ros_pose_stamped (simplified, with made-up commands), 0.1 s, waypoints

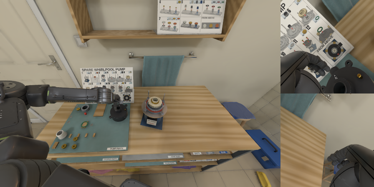R 419 -384 383, 0 0 -100, 100 0 0, 81, tips 13 -10 103, 18 89 104, 3 90 105, -11 90 102, -24 88 86. L 484 304 127, 0 0 -100, -97 -25 0, 62, tips 13 -2 104, 20 -76 105, 6 -76 105, -8 -34 56, -18 -33 50. Base. Head 18 42. Camera 132 25 612, 71 23 -67, 31 -95 0
right_pose: {position: {x: 0.4185, y: -0.3841, z: 0.3828}, orientation: {x: -0.707, y: -0.707, z: 0.000, w: 0.001}}
right_gripper: {position: 0.0806}
right_thumb: {thumb_x: 0.0125, thumb_y: -0.0104, thumb_z: 0.1033}
right_index: {index_x: 0.0178, index_y: 0.0890, index_z: 0.1043}
right_middle: {middle_x: 0.0033, middle_y: 0.0896, middle_z: 0.1053}
right_ring: {ring_x: -0.0106, ring_y: 0.0899, ring_z: 0.1022}
right_little: {little_x: -0.0237, little_y: 0.0878, little_z: 0.0858}
left_pose: {position: {x: 0.4840, y: 0.3042, z: 0.1269}, orientation: {x: -0.792, y: 0.611, z: 0.001, w: 0.001}}
left_gripper: {position: 0.0619}
left_thumb: {thumb_x: 0.0125, thumb_y: -0.0017, thumb_z: 0.1042}
left_index: {index_x: 0.0198, index_y: -0.0762, index_z: 0.1053}
left_middle: {middle_x: 0.0058, middle_y: -0.0762, middle_z: 0.1050}
left_ring: {ring_x: -0.0081, ring_y: -0.0341, ring_z: 0.0557}
left_little: {little_x: -0.0176, little_y: -0.0325, little_z: 0.0498}
base: {forward: 0.0000, left: 0.0000, turn_left: 0.000}
head: {pan: 0.313, tilt: 0.731}

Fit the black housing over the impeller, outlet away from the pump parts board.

right_pose: {position: {x: 0.4187, y: -0.3849, z: 0.3825}, orientation: {x: -0.707, y: -0.707, z: 0.000, w: 0.001}}
left_pose: {position: {x: 0.4894, y: 0.3075, z: 0.0889}, orientation: {x: -0.792, y: 0.611, z: 0.001, w: 0.001}}
left_gripper: {position: 0.0621}
left_thumb: {thumb_x: 0.0126, thumb_y: -0.0016, thumb_z: 0.1042}
left_index: {index_x: 0.0198, index_y: -0.0771, index_z: 0.1052}
left_middle: {middle_x: 0.0058, middle_y: -0.0764, middle_z: 0.1050}
left_ring: {ring_x: -0.0082, ring_y: -0.0341, ring_z: 0.0550}
left_little: {little_x: -0.0171, little_y: -0.0326, little_z: 0.0490}
base: {forward: 0.0004, left: 0.0001, turn_left: -0.001}
head: {pan: 0.308, tilt: 0.734}
